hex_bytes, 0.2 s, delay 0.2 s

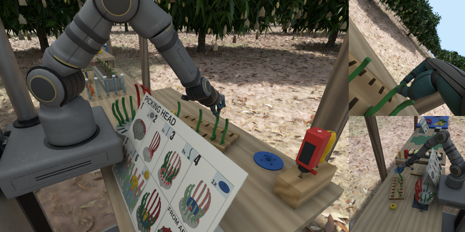R 173 336 675, 22 95 24, 65 -32 69, 0, tips 13 29 104, 14 45 106, 5 37 60. Base. Camera 479, 0 46 89, 100 0 0

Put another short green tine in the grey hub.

8B68E65C87D98576DAFFF8008008008008008008008007EC800800800
